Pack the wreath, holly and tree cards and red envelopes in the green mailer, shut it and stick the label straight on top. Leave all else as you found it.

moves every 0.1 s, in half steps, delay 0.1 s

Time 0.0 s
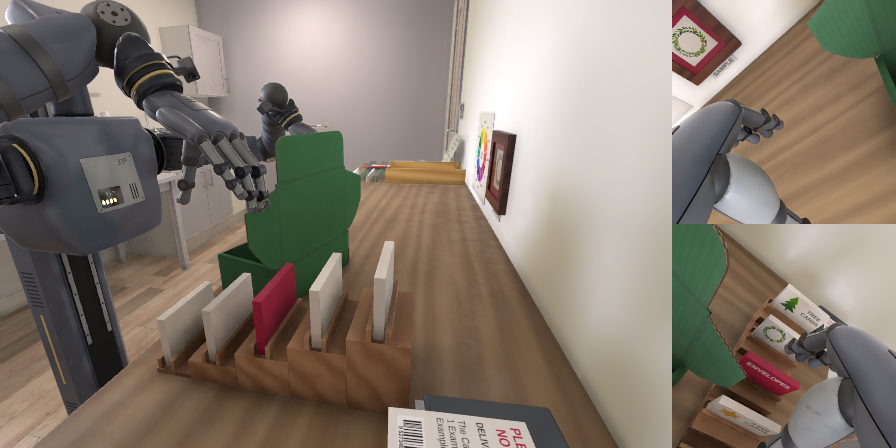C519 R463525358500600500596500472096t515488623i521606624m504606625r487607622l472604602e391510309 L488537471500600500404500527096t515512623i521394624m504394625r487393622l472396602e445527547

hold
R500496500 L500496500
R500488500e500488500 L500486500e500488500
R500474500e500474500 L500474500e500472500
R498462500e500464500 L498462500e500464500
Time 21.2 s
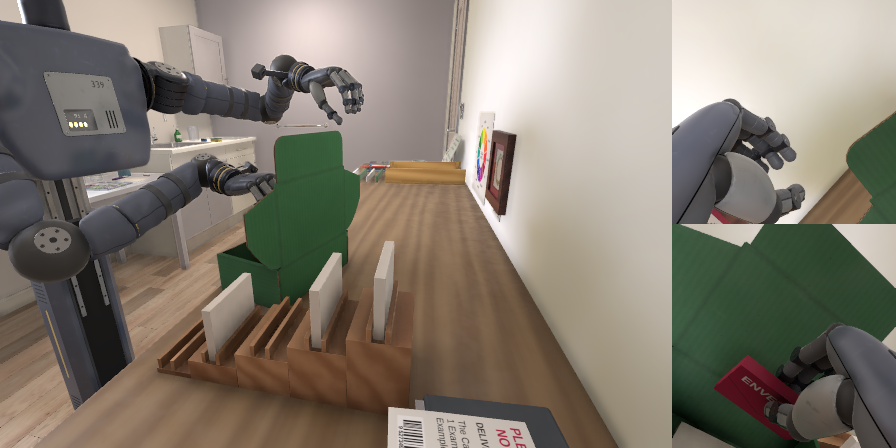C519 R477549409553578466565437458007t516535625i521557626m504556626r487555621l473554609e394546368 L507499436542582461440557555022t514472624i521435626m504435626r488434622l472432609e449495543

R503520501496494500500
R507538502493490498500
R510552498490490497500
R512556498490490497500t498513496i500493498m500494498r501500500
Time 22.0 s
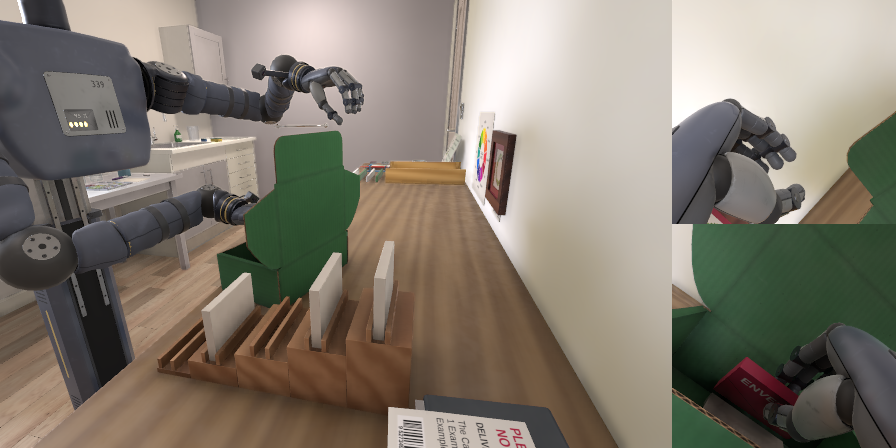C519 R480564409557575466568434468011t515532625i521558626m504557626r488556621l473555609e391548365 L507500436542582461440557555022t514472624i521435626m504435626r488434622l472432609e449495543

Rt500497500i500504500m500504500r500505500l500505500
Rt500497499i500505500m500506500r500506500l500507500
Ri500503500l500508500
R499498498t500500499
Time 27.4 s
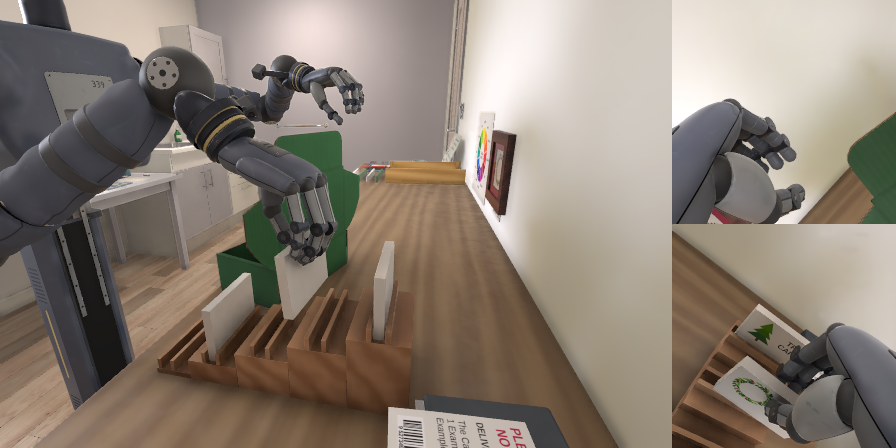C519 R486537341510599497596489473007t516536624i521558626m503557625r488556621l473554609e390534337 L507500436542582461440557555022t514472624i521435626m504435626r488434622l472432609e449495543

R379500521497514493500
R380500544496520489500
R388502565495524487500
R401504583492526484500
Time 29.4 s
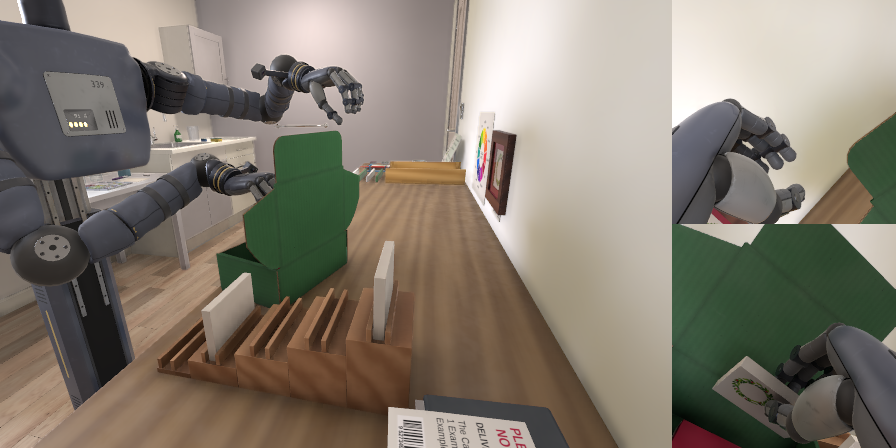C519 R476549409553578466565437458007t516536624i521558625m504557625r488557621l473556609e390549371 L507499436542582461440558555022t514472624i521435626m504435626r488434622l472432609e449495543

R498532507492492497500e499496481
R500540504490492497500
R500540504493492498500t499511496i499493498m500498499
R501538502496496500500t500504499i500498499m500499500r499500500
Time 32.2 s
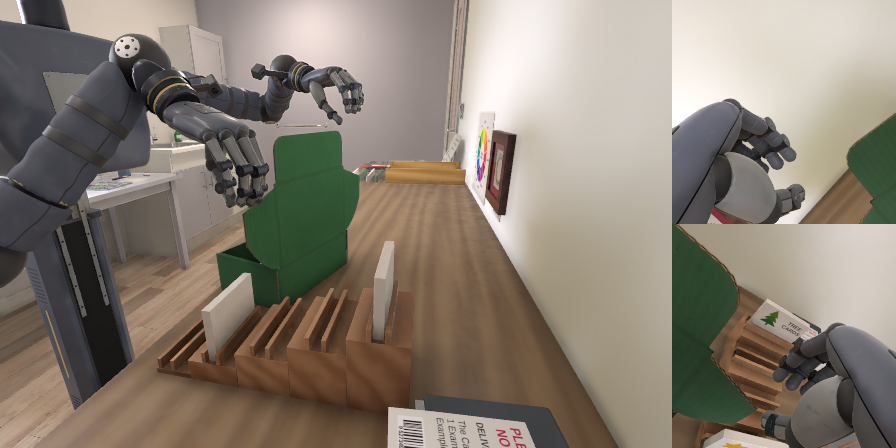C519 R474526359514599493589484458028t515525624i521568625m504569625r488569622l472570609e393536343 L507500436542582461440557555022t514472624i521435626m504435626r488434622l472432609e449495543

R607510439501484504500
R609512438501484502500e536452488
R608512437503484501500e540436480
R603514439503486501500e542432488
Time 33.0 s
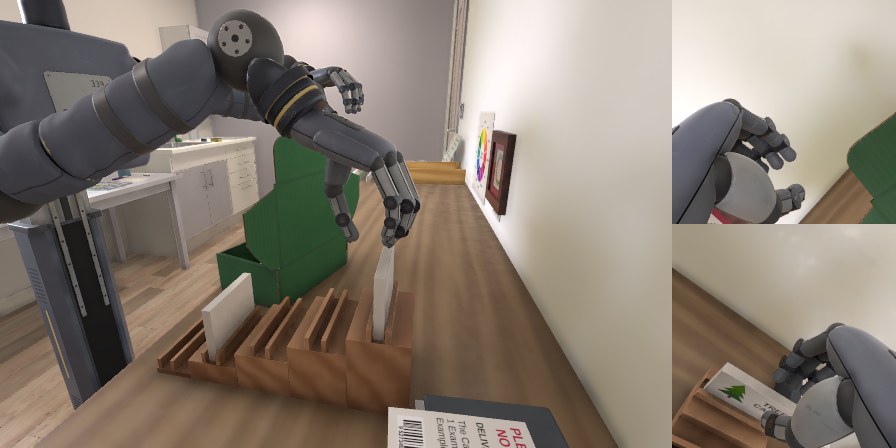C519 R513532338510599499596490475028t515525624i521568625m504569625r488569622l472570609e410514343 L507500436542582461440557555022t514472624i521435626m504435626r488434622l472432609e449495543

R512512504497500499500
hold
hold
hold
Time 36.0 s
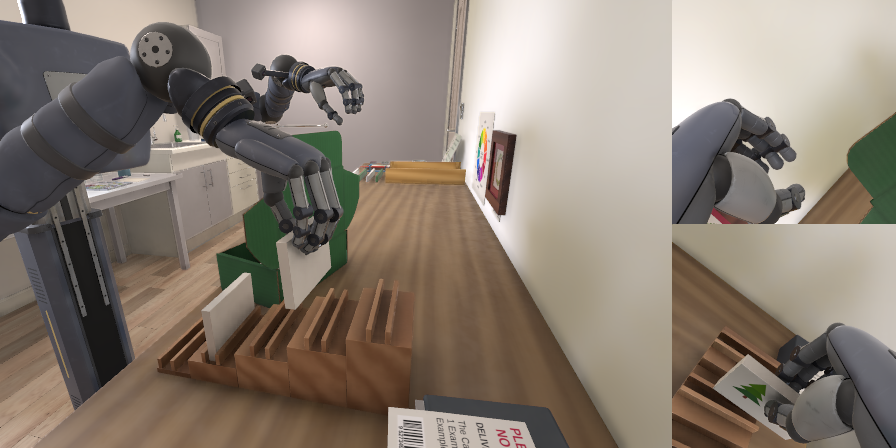C519 R486532339512599497596488474007t516535624i521558626m504557625r487556621l472554609e390529333 L507499436542582461440557555022t514472624i521435626m504435626r488434622l472432609e449495543

R384508532498512494500
R388512548497518493500
R393514561496524489500
R401516571493526488500
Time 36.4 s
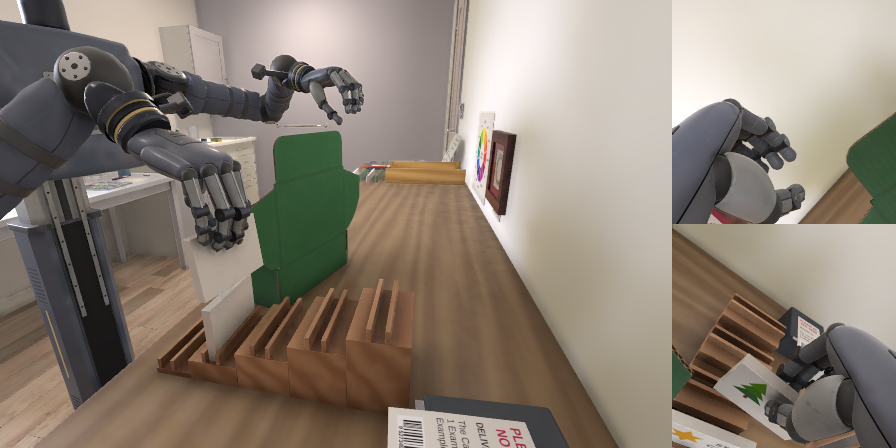C519 R462534348518598492591480463007t516536624i521558625m504557625r487556621l472554609e373539331 L507499436542582461440557555022t514472624i521435626m504435626r488434622l472432609e449495543

R420518587492524484500t499515495l499500500
R442520600491522482500
R480522609490516480500
R516522614490510480500e539528573
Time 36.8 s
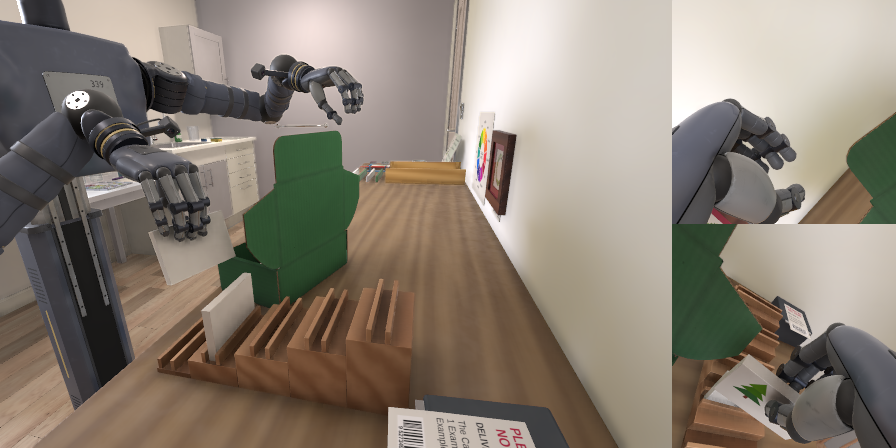C519 R450538367529594482580465451007t516535624i521558625m504557625r487556621l471555609e370549342 L507499436542582461440557555022t514472624i521435626m504435626r488434622l472432609e449495543

R543520612488504481500e552518572
R556518607488502481500e553510572
R561520603489500483500e550504573
R562522600489498483500l501499500e547500572
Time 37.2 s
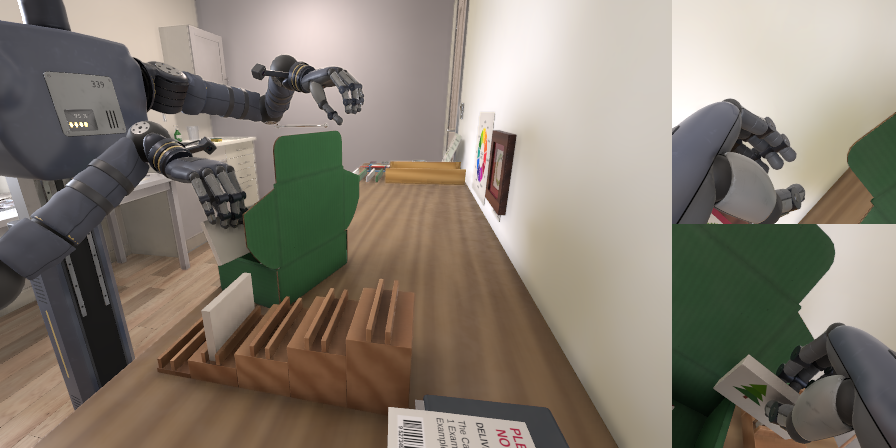C519 R462542390541587473573451453007t516535624i521558625m504557625r487556621l471555609e381551358 L507499436542582461440557555022t514472624i521435626m504435626r488434622l472432609e449495543

R561528592489498483500e541498566
R557530581491500482500e535496557
R544526558492500486500e533488535
R529518536495498491500e530482512
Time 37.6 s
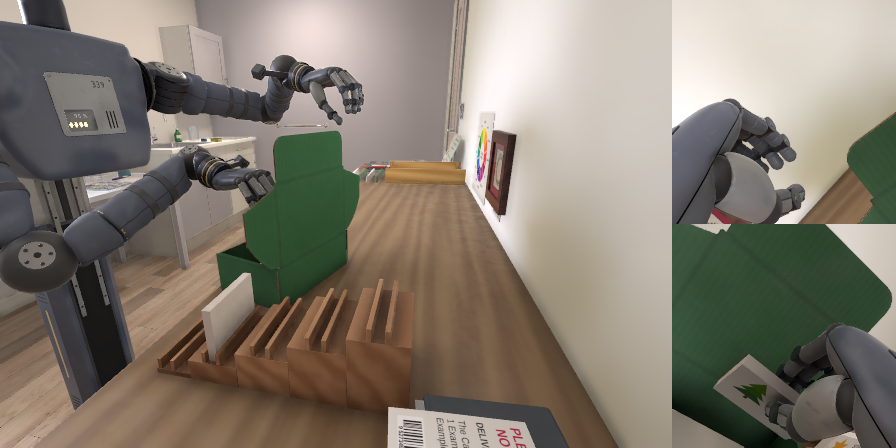C519 R474548407551579467566439457007t516535624i521558625m504557625r487556621l472554609e390550370 L507500436542582461440557555022t514472624i521435626m504435626r488434622l472432609e449495543

R515510516e517486500
Re506494500
hold
Rt498515495m500498500
R500500500499500498500 L499500498
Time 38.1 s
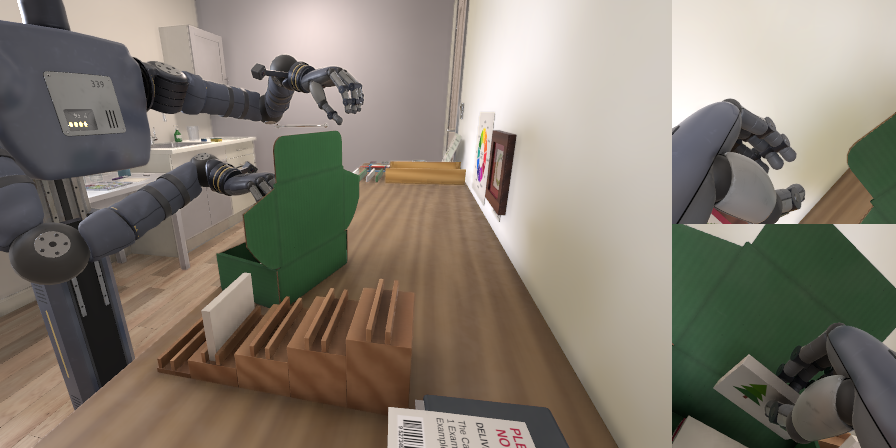C519 R476549409553578466566437458007t516535624i521558625m504557625r487556621l472554609e392548370 L507499436542582461440557555022t514472624i521435626m504435626r488434622l472432609e449495543

R497508503495496498500 L493502483
R495520508491490499500 L484504465
R495530508491490499500 L475508441
R496534506491492499500t499512496i500493498m500499499r501500500 L470512424
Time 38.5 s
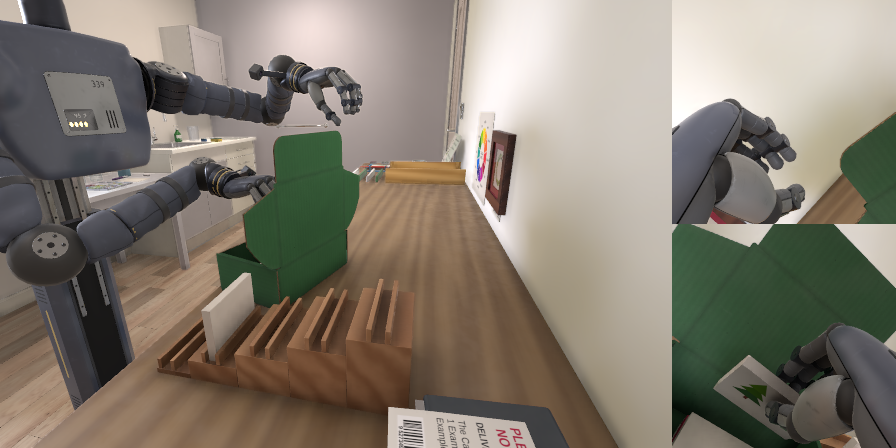C519 R476551411555576465567435464007t515535624i521558625m504557625r487556621l472554609e391549368 L505500431542582461440557555022t514472624i521435626m504435626r488434622l472432609e453499537

R499534503t500504499i500498499m500499500r501500500 L471516425
R502528499497498499500t500499500i500501500m500501500r500501500l500501500 L476522438
R502516499t500498500i500502500m500502500r499502500l500502500 L487530462
Rt500497500i500503500m500504500r499504500l500504500 L495538482
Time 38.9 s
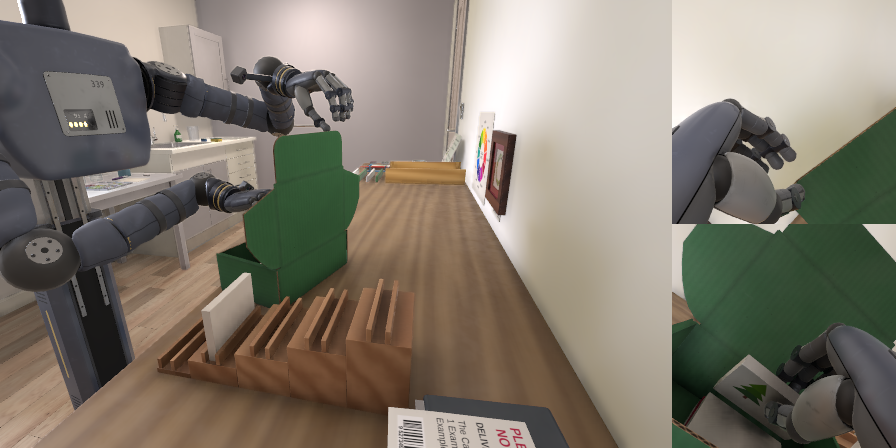C519 R476558411557574464567433468010t516533625i521559625m504558625r488557621l472555609e389550368 L499504416542582461440557556022t514472624i521435626m504435626r488434622l472432609e460507525

Rt500496500i500504500m500505500r500505500l500505500 L500538494
Rm500504500r500506500l500508500 L501532497
Rl500507500 L502518499
Rl501506500
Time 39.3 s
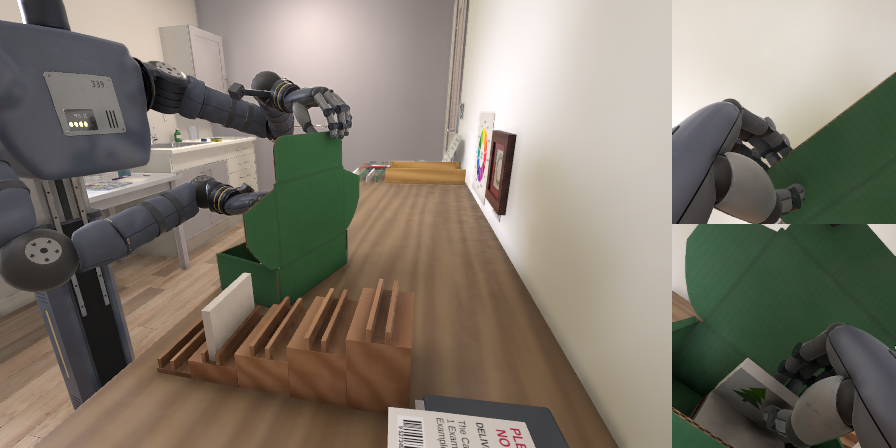C519 R476558411557574464567433468019t515529625i521563625m503563625r487563621l472562609e389550368 L499512415542582461440557555022t514472624i521435626m504435626r488434622l472432609e458510525

hold
Rt499500500
R500498500503500501500t499497500i500504500m501504500r500503500l500503500
R500486500507498508500t500496500i500505500m501505500r500504500l500504500 L499500498
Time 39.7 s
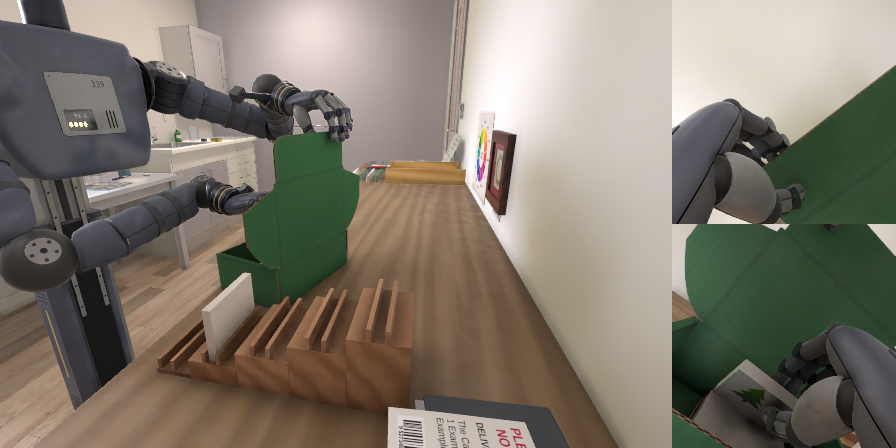C519 R476558411557574464567433468020t515529625i521564625m504564625r487565621l472567609e389550368 L499512415542582461440558555022t514472624i521435626m504435626r488434622l472432609e458510525

R501474497512498515500m500504500r500504500e513492495
R502462495517498521500
R505458496521498526500t500504500i500496500m500496500r500497500l500497500 L500500500
R504468499520494529500t500510498i500495499m500498499
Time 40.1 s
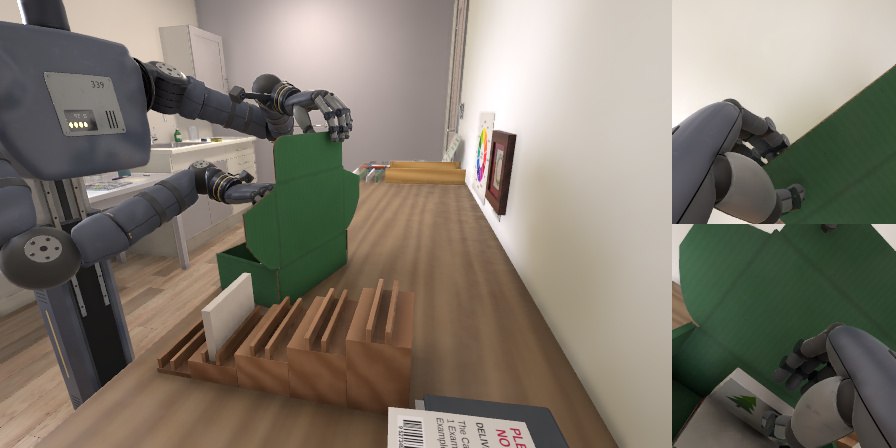C519 R476553411547584473575446463028t515525625i521568626m504568625r487569621l472570609e392548368 L499512415542582461440557555022t514472624i521435626m504435626r488434622l472432609e458510525

R501482497515490528500t500504500i500497500m500497500r500498500e522480489
R500504500512482525500t501509498i500496499m500498500r500499500e521476471
R498520501509478524500t500498500i500500501m500499500 Lt501495500i500505500m500505500r500504500l500504500
R496530500508476525500i500501500 Li500506500m500506500r500505500
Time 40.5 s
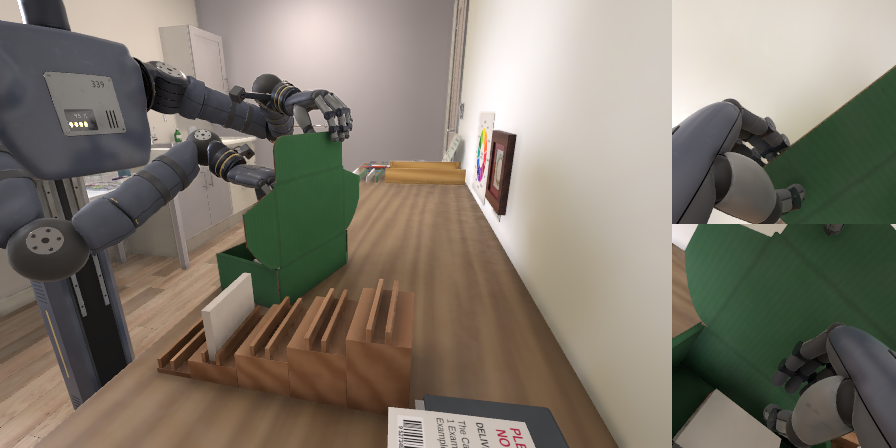C519 R476551411531594487588466466014t516534624i521563625m504564625r487565621l472567609e395544364 L499512415542582461440558555022t514472624i521435626m504435626r488434622l472432609e458510525

R497530503506474526500t499495501 Lt500495500i500506500m500506500r500505500l500505500
R499532503506476526500 Lt500496500i500506500m500506500r500505500l500504500
R499530503508476525500 Lt500496500i500506500m500506500r500505500l500504500
R499530503508478521500e501492485 Lt500498500i500502499m500506499r500505500l500505500
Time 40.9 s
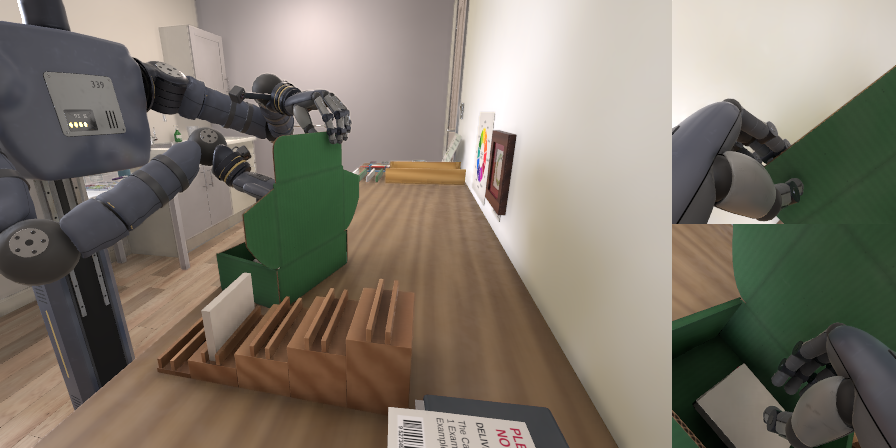C519 R475558412514599496597485482020t515529624i521564625m504564625r487565621l472567609e395544361 L499512415542582461440558555008t515466624i521442626m504443626r488441622l472438609e458510525

R498532501507482517500 Li500503499m500501499r500507500l500507500
R498536501502490510500 Lt501487495i499508497m500502498r500507500l500508500
R498538501 Lt503476490i499514495m500504497
R500536500 Lt504470486i499517493m500507497
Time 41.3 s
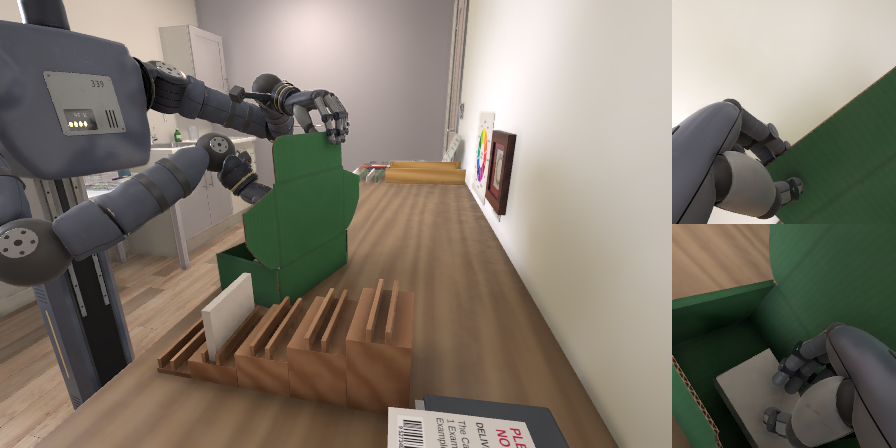C519 R474565413504600500600496493020t515529624i521564625m504564625r487565621l472567609e394544360 L499512415542582461440557555003t515463624i521445625m504447624r488449622l472447609e458510525

R499540498501502502500 L500500500
R499542496m500500501 L495502504496500495500r500502499l500501500
R499542496t501505499m500501501 L488504509492500490500t503472487i498515494l500502500
Rt501511497i500496499m500499500 L483508511489500487500m501506497r501505497
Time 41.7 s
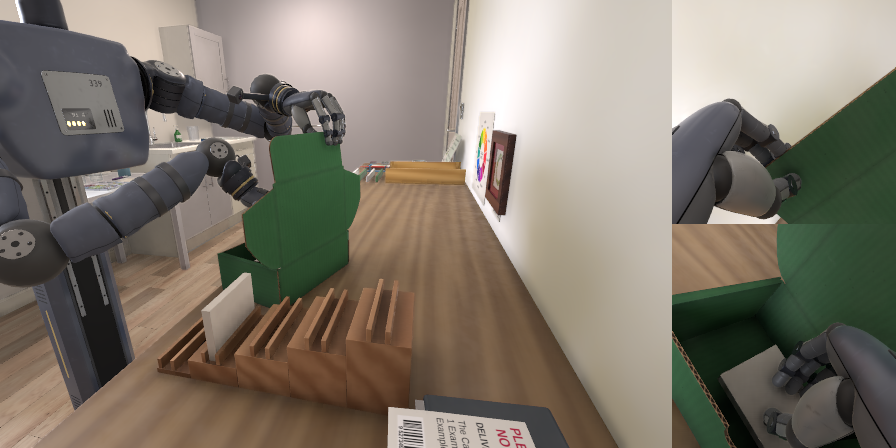C519 R474565413505600501600495492020t514528624i521564625m504564624r487565621l472567609e393544360 L498512416544580460441559554000t515462623i521447625m504449624r487450622l472449609e456511527

Rt502518495i500493498m500497499 L484510513487500488500i499516493
Rt503523493i500489497m500495499 L484516515487500488500
Rt504520494i500491497m500496499 L487520511487500488500e470516529
Rt502508498i500496500 L489526511489500487500
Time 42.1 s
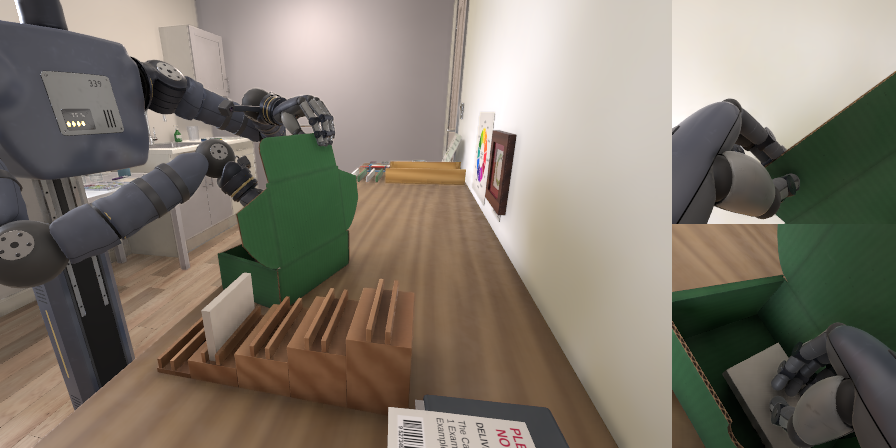C519 R474566413506600501600495492000t516546619i521556622m504558622r487565621l472567609e393544360 L493513419551572453447570549000t514461623i517447625m504449624r487450621l472450609e450515533

Rt499482506i500510504m500508504 L487532511489500487500
Ri500512505m500509505 L491538510487500490500
Rt500482505i500513505m500510505 L501534502
Rt499481504i500513504m500509504 L511530496498498501500i503517493r501504498
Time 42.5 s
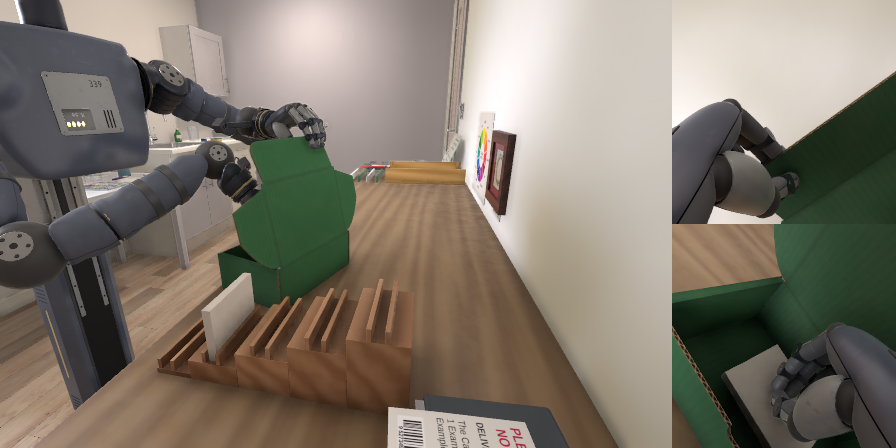C519 R474566413506600501599494492002t516543621i521558623m504561623r487565621l472567609e393545360 L488515422558561447455579542000t514460623i517447625m504448624r487450621l472450609e444519537

R502538495t499480505i501514504m500509504
Rt499480504i501514503
R507506497501500502500t499480504i501513503m500507503 L509506496501500502500
Rt499480504
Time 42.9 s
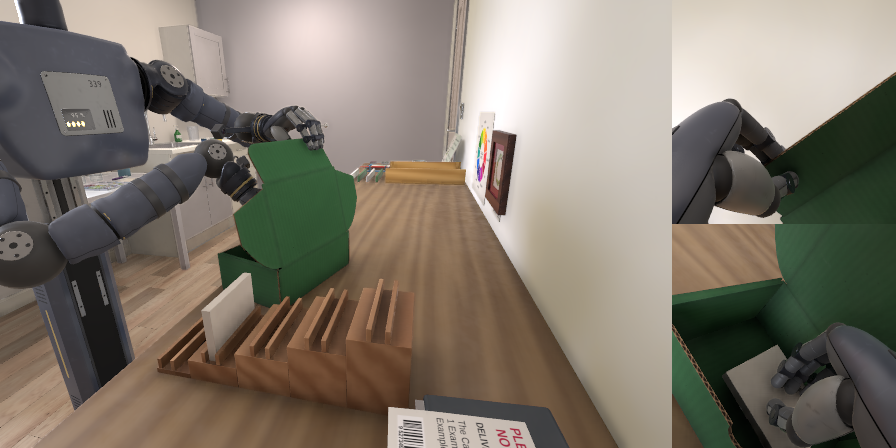C519 R474565414506600501600494492016t516535623i521566626m504565626r487565621l472567609e393545360 L488515422559560447456580542000t514459623i517447625m504448624r487449621l472450609e443519537

R507510497t499484502i500502500 L511508496r501503499
Rt499491501i500493498m500503501
Rt499494501i500492498m500502501
Rt499497500
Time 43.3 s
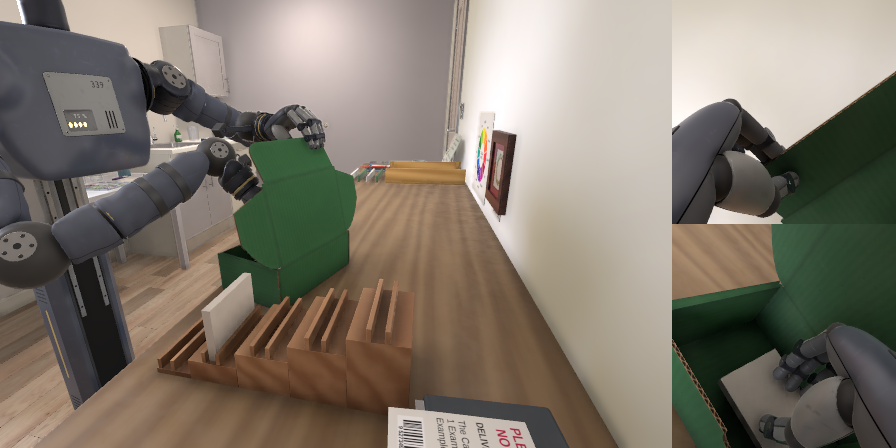C519 R475565413506600502600494492033t515521626i521569626m504568627r487565621l472567609e393544360 L489515422559561447456580542000t514459623i517447625m504448624r488449622l472450609e444519537

R499530496497500503500t499500500i500497499m499500500
R495552493496502506500t499502500m499499500
R493558492t499505500 L507524497498500501500
R495558491496502506500t499507499m500498501 L511542496496500501500
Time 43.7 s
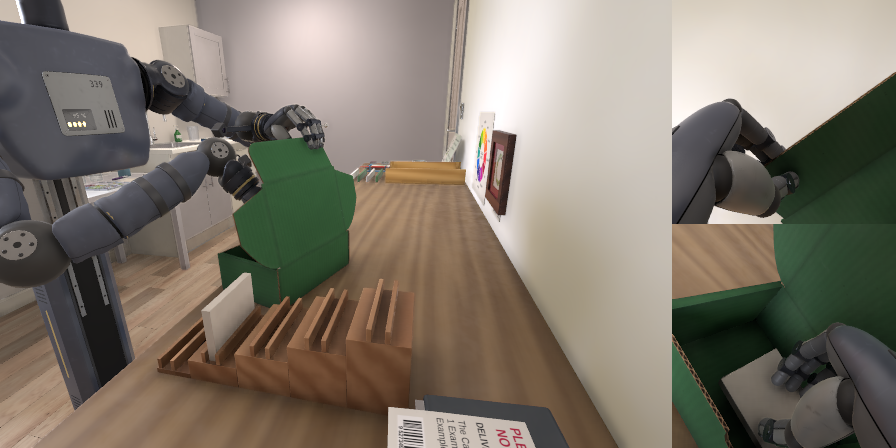C519 R475565414506600501600494493032t514519626i521564625m504568625r487565621l472567609e394544360 L488515422559560447457580542000t514460623i517447625m504448624r488449622l472450609e443520537

Rt500508499 L513552495494498500500
R499558487498502507500t500509499m501496501 L514554497493498498500t504477489i503517493m500507497
Rt500510499m501497502 L509548501t502489496i502507498m500503499r500501499
Rt500512498m500498502 L505542507501502504500t500499499i499499500m500499500r500499500
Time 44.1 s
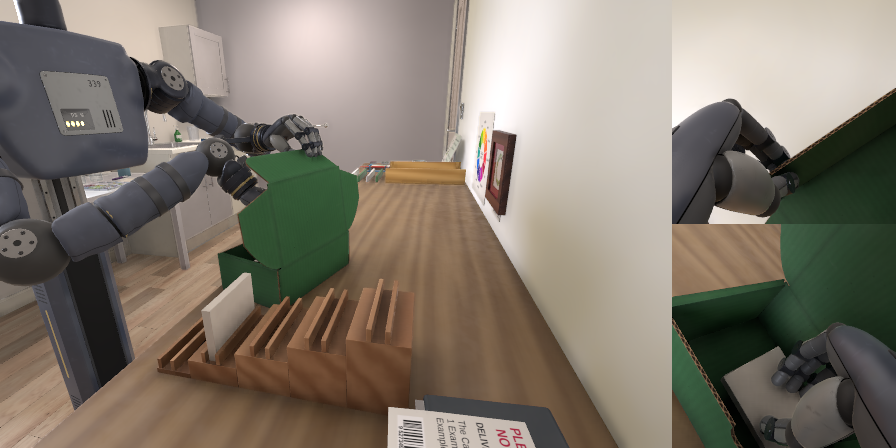C519 R474565414505600500600495493028t514522625i521565625m504564624r487565621l472567609e394544361 L488521422562555444460583537000t514461623i518448625m504448624r488449621l472450609e437526538

Rt500513498 L502540512505504509500t500500499i498497500m500498500r500498500l500498500
Rt501514498i499500501m500501503 L504540516506504510500t499501499i499497500m500498500r500497500l500496500
Rt501514498m500503503 L510542513510506513500t499501499i499497500m500498500r500497500l499495500
Rt501514498 L516546509515510518500t500507500i500490500m501492500r499485501l499487500
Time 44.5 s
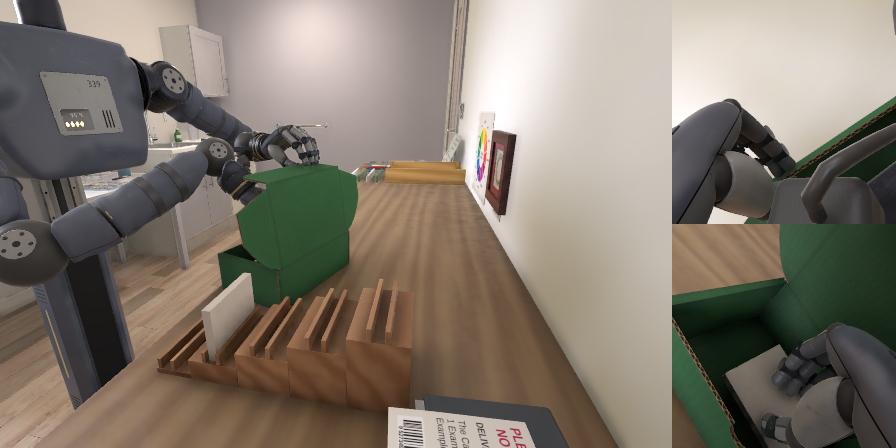C519 R473565414505600500600495493023t515525625i521564625m504561625r487565621l472567609e394544360 L485525425558558443459581541009t514465624i517442626m504442625r488445622l472447609e435523542

Rt501514497m500504502 L523548504519512521500t500511500i502486499m501488500r500487499l500484500
Rt501514497i500499500m500504502 L528546500519514522500t501511500m501490500r501489499l500488500
Rt501515497m500505502 L528540495518512519500t501506501i503496500r500495499l501492500
Rt501516497 L526536494517510515500t501500501i503501501r500499500
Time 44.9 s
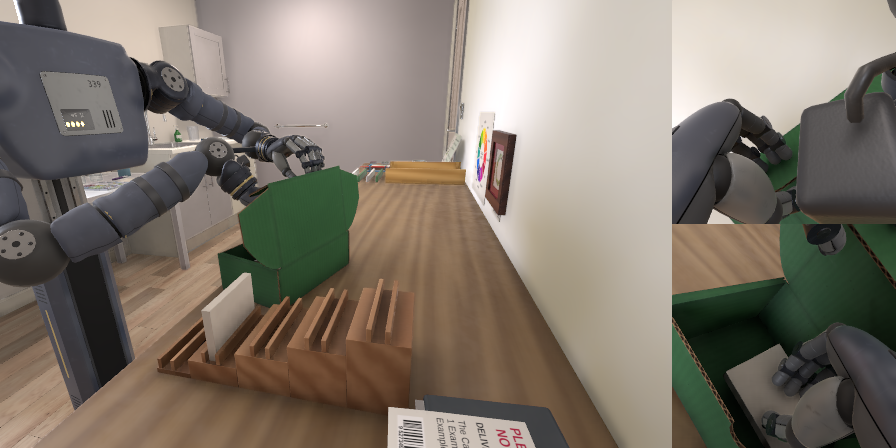C519 R473565414505600500600495493023t515526625i521565626m504562625r487565621l472567609e394544360 L486533426546571446455571554036t515477624i518429625m504425625r488430621l471431609e440514544

Ri500498500m500505502 L522528496511508511500m500503499
Rt501516497m500505502 Lt500498500m500504500
Rt501515497 L517504511m499504500
Rt501515497i500496499 L518490530m499503501
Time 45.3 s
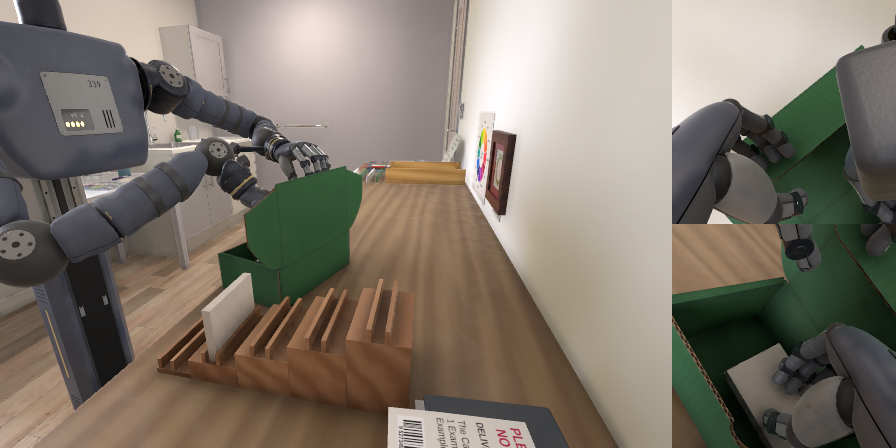C519 R473565414505600501600495493021t515529624i521566626m504564625r487565621l472567609e394544360 L487536426540576448454565560032t515476625i521430626m505428625r488429621l472429609e441511544

Rm500504502 L530490549507498508500r500501500
Ri500495499 L544498562514500514500m500502501
Rt501506499i500499500 L556516566520500518500m500502500
Rt500501500i500501500 L561530562524500518500m500501500
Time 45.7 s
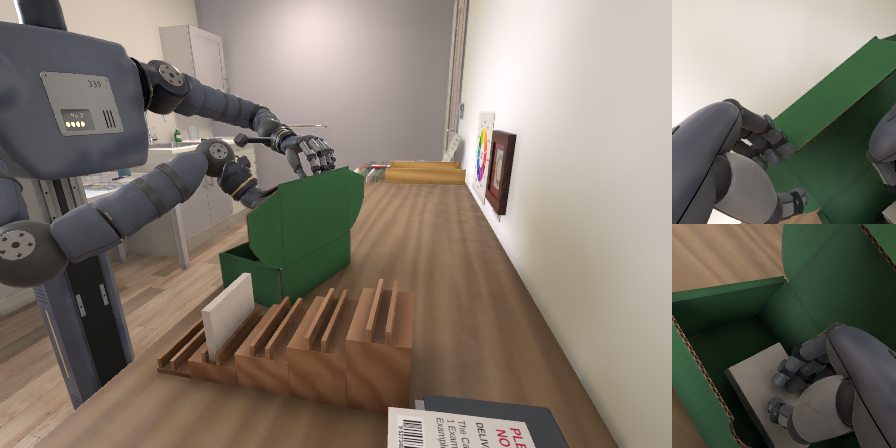C519 R474566413506600500600494493006t516541622i521561625m504564625r487565621l472567609e393545360 L492534437535581454450558564031t515476625i521430626m504431626r488430621l472429609e439496551

Rt500497502i500503501m499505503 L560538556525500520500
Rt500493502i500504501 L561538553525500520500
Rt500490503i500505502m499506503 L562538549525500520500m500499500
Rt499487503i500506502 L569536523519500516500e533500474
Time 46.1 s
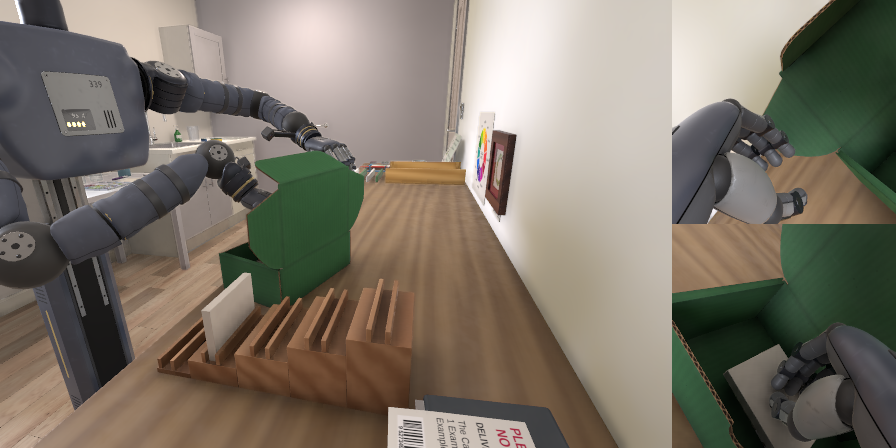C519 R474566413507600500599493493003t516543621i521560624m504563624r487565621l472567609e393545360 L504541451523592470443538573030t515476625i521430626m504431626r488430621l472429609e442491550

Rt499485504i500507502m500507504 L576530490513500512500
Rt500482505i501508503m500508504 L575522462
Rt500480505i501509503 L568516448503500503500
Rt499477505i501510503 L534510444
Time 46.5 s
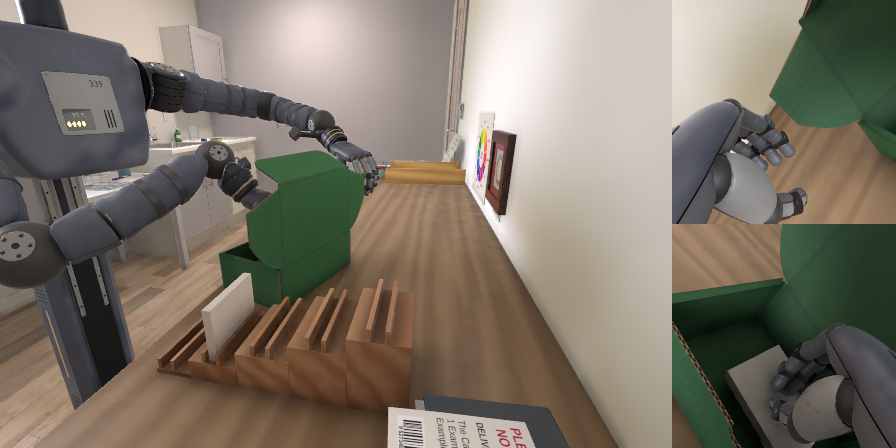C519 R475566413507600500599493493004t516542621i521559624m504562624r487565621l472567609e393545360 L517546448516596477441528576031t515476625i521430626m504430626r488430621l472429609e452495540

Rt499475505i500511503m499510505 L496506446
Rt499472505i500513503 L474506461
Rt499471505i500513503m499511505 L469506480
Rt499471504 L465506505
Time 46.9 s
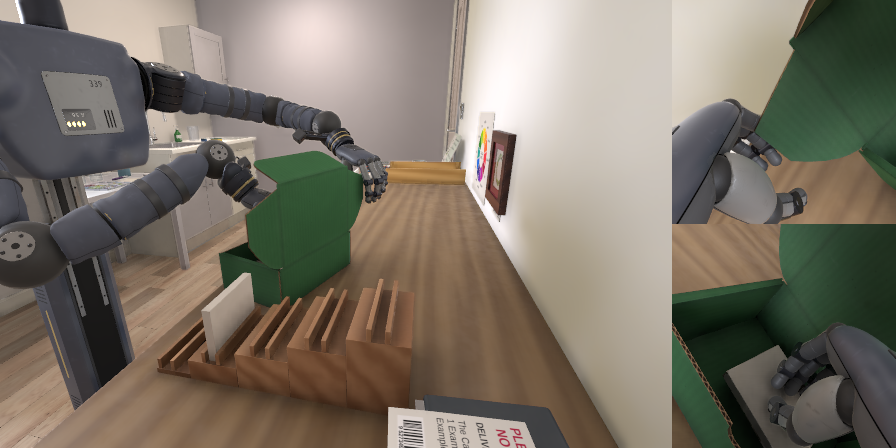C519 R475566413507600501599493493012t516537622i521565625m504563625r487565621l472567609e393544360 L516546439516596478441528576031t515476625i521430626m504430626r488430621l472429609e454497537

Rt499472504 L459506522
Rt499473504 L453504523i500501499
Rt499474503i500501500 L449504513i500501499
Ri500499500 L447504497
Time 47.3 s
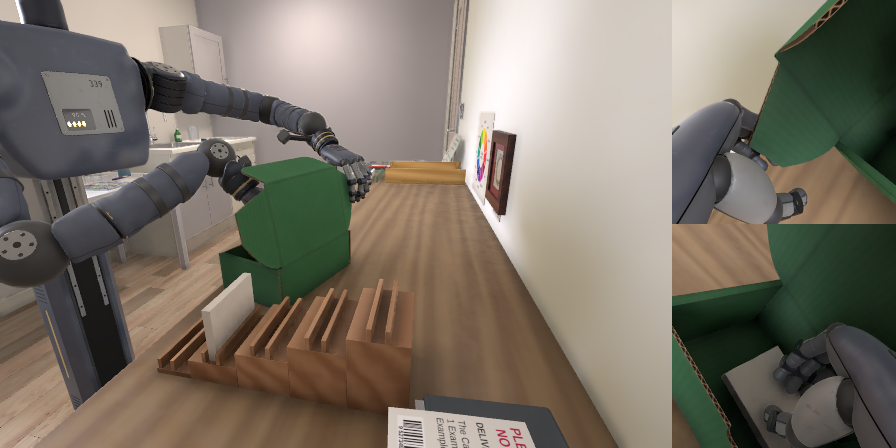C519 R475565414506600501600494493026t516527625i521571627m504565626r487565621l472567609e394544360 L505547443517596478441528576031t515476625i521429626m504430626r488430621l472429609e449495543

Rt498481501i500498500m500508503 L449504483i500503499
Rt498486501i500497500 L452502469
Rt498490501i500497500 L459500460i500503500
Rt498494500i500496499 L469502454500502500500
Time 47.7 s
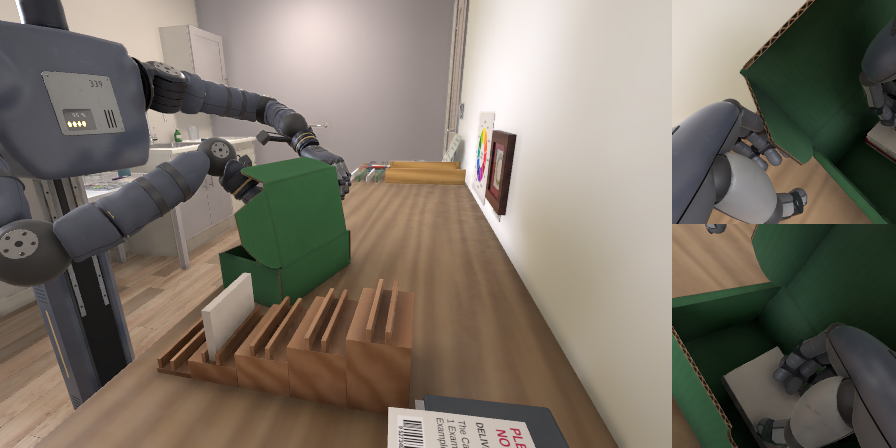C519 R475565414506600500600494493036t516516626i521569627m504565626r487565621l472567609e394544360 L494547439517596478440528575030t515476625i520431625m504430626r488430621l472429609e448497543

Rt498499500i500495499 L481504456i501501500e520514475
Rt498504500i500494499 L495504470
Rt498507500i500493499m500507503 Li501499500
Rt498510499i500491499
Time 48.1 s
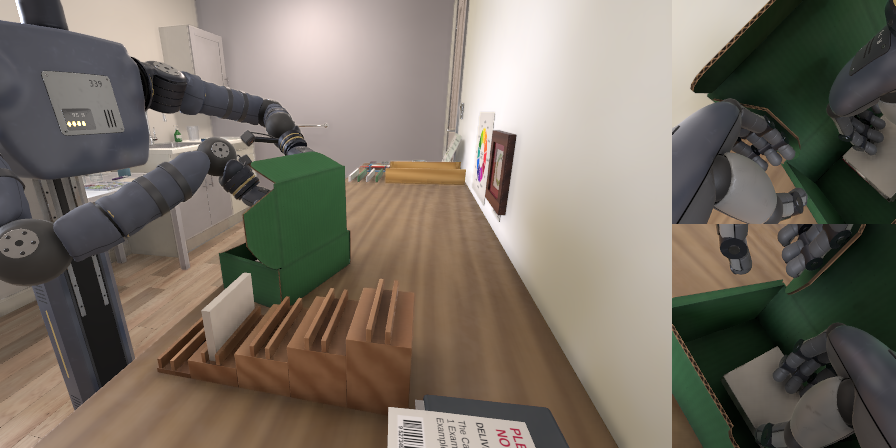C519 R475565414506600500600494492039t515514626i521570626m504566626r487565621l472567609e394544361 L489546433517596478441528576029t515476625i521433625m504430626r488430621l472429609e451499540

Rt499513499 Li501498501
Rt499515498i500494499m501504503
Rt499516498i500500499
Rt499518497i500503500m501501503 L509506495i500499500
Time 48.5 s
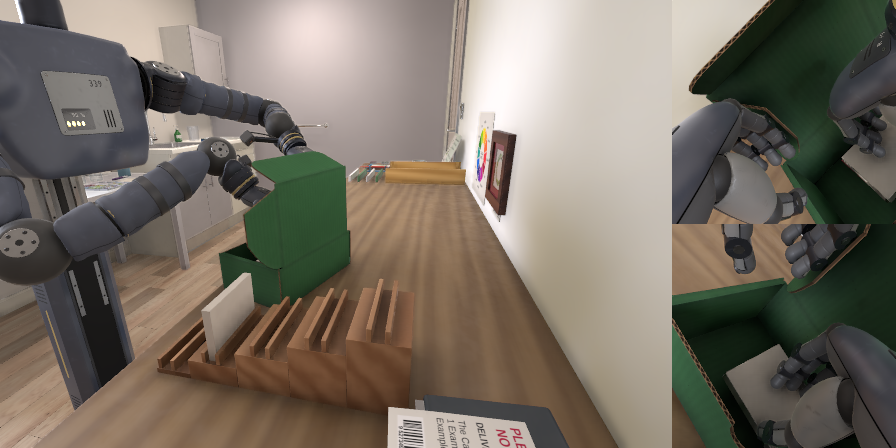C519 R474565414505600499600495492033t515517626i521560625m504569626r487565621l472567609e394544361 L489546433517596478441528576030t515476625i522431626m504430626r488430621l472429609e451499540

Rt499520496m500499502 L513510495
Rt499522495 L515512494
Rt500523495m501496501 L515510494i499499500
Rt501522495m501494501 L511508496
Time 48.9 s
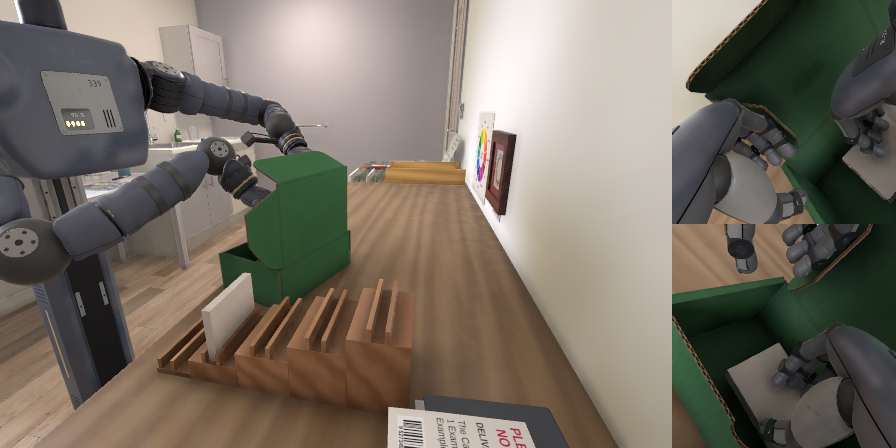C519 R474565414505600499600495492029t514523625i521564625m504571626r487565621l472567609e394544361 L490547432517596478441528576030t515476625i521431626m504430626r488430621l472429609e451500539

Rt501518496m501493501
Rm500493501
Rt501503500i500504501
Rt500491503i500507502m500498503
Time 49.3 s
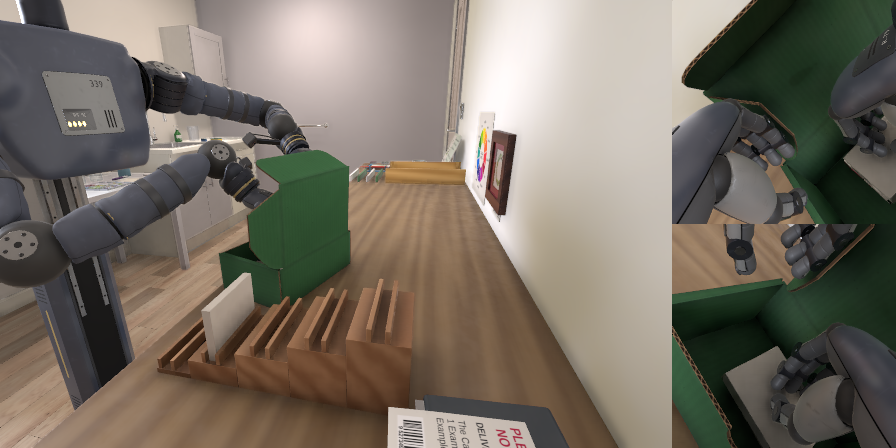C519 R475566413508600500599492493003t515543620i521559623m504564624r487565621l472567609e393544360 L491547432517596478441528576031t515476625i521430626m504430626r488430621l472429609e451500539

Rt500487504i500508503
Rt500484504i500509503 L497502503
Rt500482505i500510503m500499504 L484500515i501500500
R491542493t501481505i500510503 L467502521
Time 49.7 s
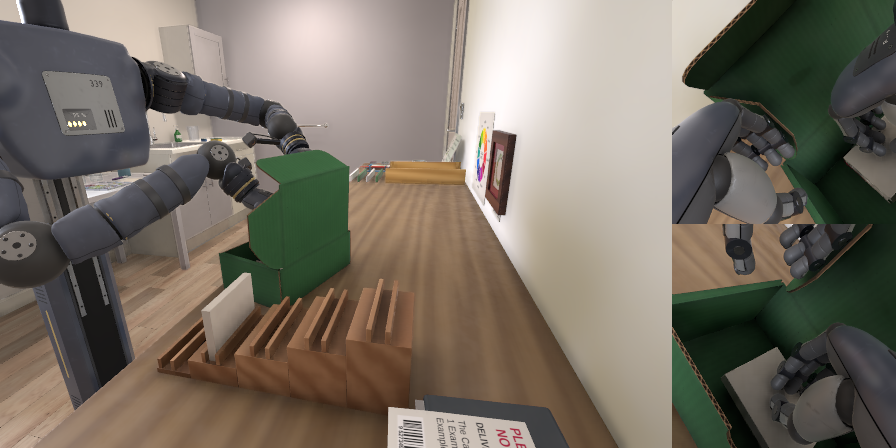C519 R475566413508600500599492493007t515540621i521561624m504564625r487565621l472567609e393544360 L489547433517596478441528576031t515476625i520430626m504430626r488430621l472429609e450499541

R493524492t501480504i500509502 L453504523501504502500
R495494487499502509500t500480504i500506501m499501503 L450510504501512502500
R495458482500502504500t499482503m499502502 L453520473500520500500
R488434468498504494500t499486501i500502499m499508500r500505500l500505500 L461530442503524501500t500498500i500501500m500501500r500505500l500505500
